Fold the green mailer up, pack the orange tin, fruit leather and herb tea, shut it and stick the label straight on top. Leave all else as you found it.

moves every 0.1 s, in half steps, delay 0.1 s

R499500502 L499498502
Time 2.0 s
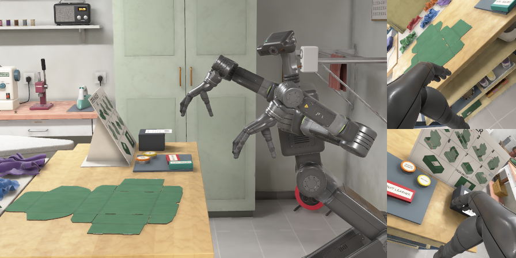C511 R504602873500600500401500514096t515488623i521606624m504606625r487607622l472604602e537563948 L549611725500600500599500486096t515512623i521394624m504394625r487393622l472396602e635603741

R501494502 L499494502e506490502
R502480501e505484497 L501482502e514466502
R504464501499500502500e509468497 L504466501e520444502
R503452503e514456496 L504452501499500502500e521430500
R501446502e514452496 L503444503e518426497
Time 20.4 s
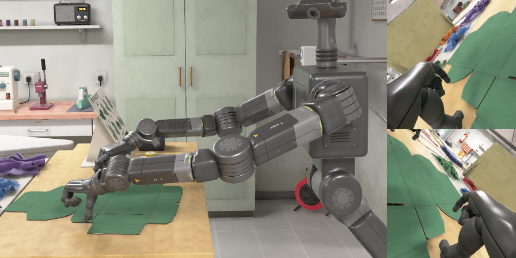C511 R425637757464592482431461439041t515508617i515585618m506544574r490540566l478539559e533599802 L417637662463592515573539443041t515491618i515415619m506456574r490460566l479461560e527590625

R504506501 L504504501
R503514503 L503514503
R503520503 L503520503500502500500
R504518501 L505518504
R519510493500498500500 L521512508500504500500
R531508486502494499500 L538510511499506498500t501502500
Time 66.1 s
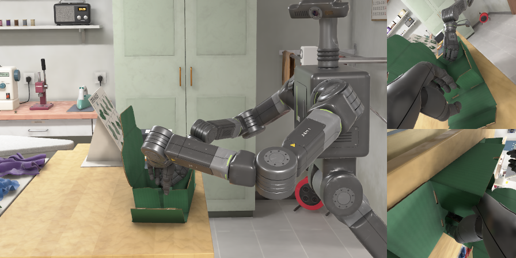C511 R475639742425565514499521402000t513542623i521558625m504555624r487552621l473553609e554604821 L482619662499595532496532405026t515474624i521433625m504432625r488432622l472430609e548592596

L482508461510534507500
L481514451509526505500
L481524432506516502500
L484528435502508501500
L491516462
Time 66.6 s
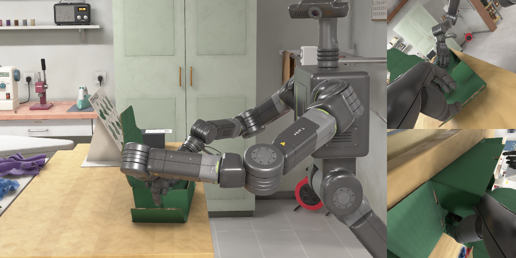C511 R475639742425565514499521402000t513542623i521558625m504555624r487552621l473553609e554604821 L477623648503592539474539412026t515474624i521432625m504432625r488432622l472430609e541592602

hold
hold
hold
L499500502
hold
hold
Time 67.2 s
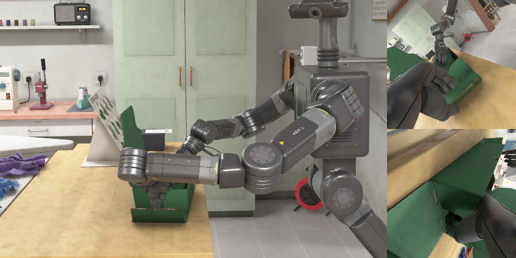C511 R475639742425565514499521402000t513542623i521558625m504555624r487552621l473553609e554604821 L477624645503592539473538412026t515474624i521432625m504432625r488432622l472430609e540591603

L497502503
hold
hold
hold
R500522506502500499500t504510497i499492498m500498500r500499500 L500516515t500499500i500501500m500501500r500501500l500501500
R498522506503500497500t505517493i499488496m500496499r500498499 L502534530t500498500i500502500m500502500r500502500l500502500
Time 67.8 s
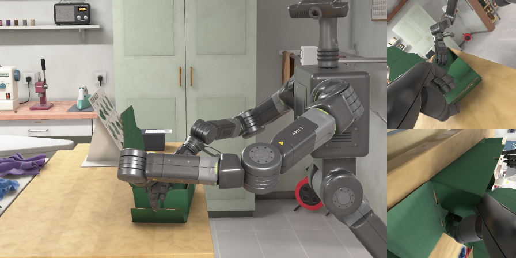C511 R475639742426565514500521402000t513542623i521558625m504555624r487552621l473553609e554604821 L477625646503592539473538412026t515474624i521432625m504432625r488432622l472430609e540591603

R498522508504502495500t505520491i499486495m500495498 L503546538t500495499m500501500
R498520508502502494500t505521490i499485494r501498499 L502540534502500501500t500499500m500501500l500501500e500516508
Rm501495498 L501526523
hold
R498518506504502499500t504520491r500499500 L499500502
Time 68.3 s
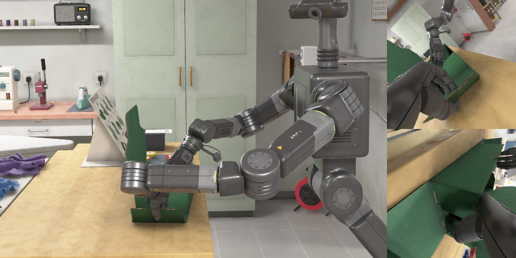C511 R475640742428568514501520402000t513543623i520558625m504554624r488551621l473553609e553603821 L477634653503592540473539412022t515471624i521434625m504434625r488434622l472432609e540595606

Lt500498500i500502500m500502500r500503500l500503500
Lt500495500i500504500m500505500r500505500l500505500
Li500504500r500505500l500505500
Lt500495500i500505500m500505500r500505500l500505500
Lt500495500i500505500m500505500r500505500l500505500
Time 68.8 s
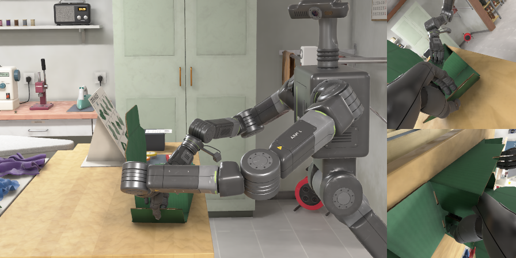C511 R475640742428568514501521402000t513543623i520558625m504554624r488551621l473553609e553603821 L477634653503592540473539412014t515467624i521438625m504439625r488439622l472437609e541595606

Li500505500m500505500r500505500l500505500
Lt500495500i500505500m500505500r500505500l500505500
Lt500495500i500505500m500505500r500505500l500505500
Lt500495500i500505500m500505500r500505500l501505500
Lt500495498i500503499m500501499r500504500l501504500
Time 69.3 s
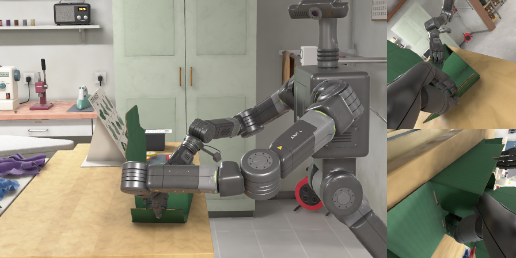C511 R476640742428568514501521402000t513543623i520558625m504554624r488551621l473553609e553603821 L477634653503592540473539412002t515462625i521444626m504446625r488447622l472445609e541595606

Lt501486494i499508496m500502498
Lt503477489i499512494m500504497
L499498504496500499500t503476489i499514494m500505497
L500490513483500501500i499515494r500501500l500501500
L501480525470500504500
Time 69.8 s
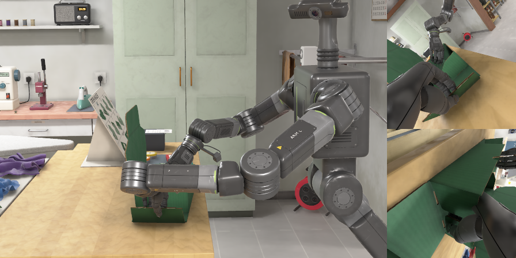C511 R475640742428568514501521402000t513543623i520558625m504554624r488551621l473553609e553603821 L477634653503592538473537411000t516459623i522444625m504447624r488450622l473448609e540595606

L503474532462500503500
L504472537460500503500
L502470542462502503500
L503466547463502504500t502479491r501503498
L504462551462500503500
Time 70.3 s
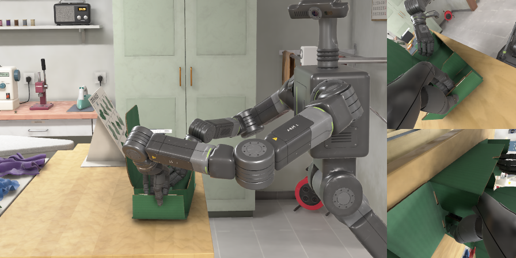C511 R475640742428568514501521402000t513543623i520558625m504554624r488551621l473553609e553603821 L478627661501600505472505404000t516458623i522444626m504447624r487450622l473449609e537589606

L504460556462500503500
Rt503519491i500484494 L505464560462500503500
L505470562463500504500
L505476562463500504500
L504480564466500502500e464462564
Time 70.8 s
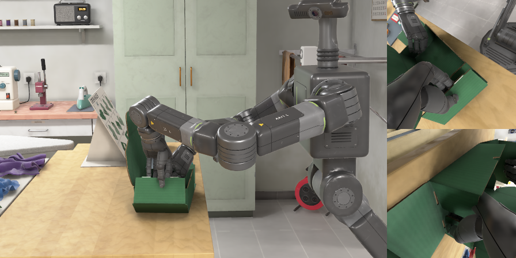C511 R476640742428568514501521402000t513543623i520558626m504554624r488550621l473553609e553603821 L478619674498596471473472408000t516458623i522444626m504447624r488450622l473449609e527580616

L506486564468500503500t501481491i498516493r500504498
L506490564472500502500
L504498564477500501500
L503502559480500503500
L501504538489500503500t502481492m501506497r501505498l501502499
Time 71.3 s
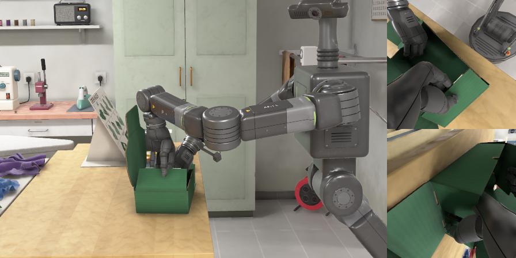C511 R476640742428568514501521402000t513543623i520558626m504554624r488550621l473553609e553603821 L480616689497585447473448419000t515458623i519444625m504447624r487449622l472448610e519573635

R496516505 L500502515
L498502499500500500500
hold
hold
R496516505501502496500 L497496476517500499500
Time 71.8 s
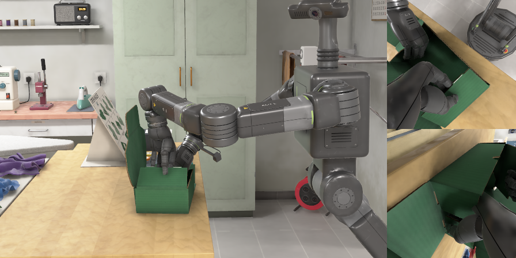C511 R476640742428568514501521402000t513543623i520557626m504554624r488550621l473553609e553603821 L480616693496582443473445421000t515458623i519445625m505447624r487450622l472448609e517572641

R496516505502502492500 L495492453532500497500
R495516503503502490500 L493490439538498497500
R495514503503502490500 L494492442536498498500t501485494i501512495m500504498r501503498
R494514505502500492500r500501500 L494496450532500497500t500495499i500504499m500501500r500501499l500501500
R496514505 L495498459528500498500t500501500i499500500m500499500r500499500l500499500
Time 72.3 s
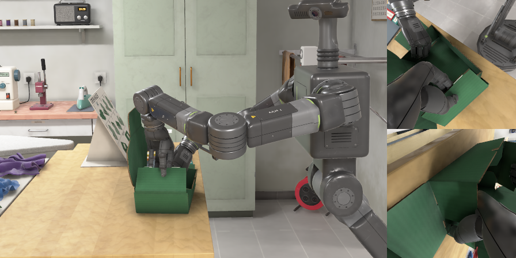C511 R475640742431571514501521402000t513543623i520557626m504554624r488550621l473553609e552602821 L479614682498594467473467409000t515458623i520444625m504447625r487450622l472449609e522576626

L495500467523500499500t500501500i499499500m500499500r500499500l500498500
Rr500499500 L496502470521500498500t500499499i500501499m500501499r500501500l500499500
L496502470520500497500t500500499i500501500m500500499r500500499l500499500
L496502470520500497500t500502500i500498500m500498500r500498500l500497500
L496496472521500498500t500510500i500492499m500490500r501492499l500490500
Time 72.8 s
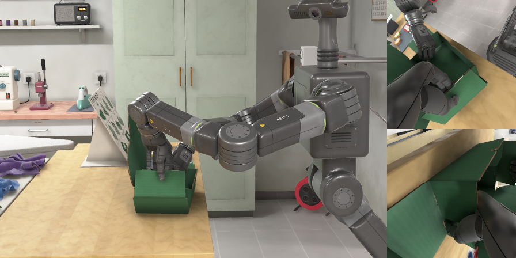C511 R475640742432572514502521402000t513543623i520557626m504554624r488551621l473553609e551602821 L478615674499599486472487405001t515460623i519443626m504445624r487449622l472447609e528581616

L498492472523500499500t499506501i501496499m500495500r500491500l499492500e520506468
L498484472525500499500t500509501i501494500m500492501r500489500l500488500
L498478472528498498500t500504501m500497501l501493500
L496476472532498497500t500509500i501493500m500492500r500490500l500490500
L496480472534496498500t500502500i500499500m500498500r500497500l500498500
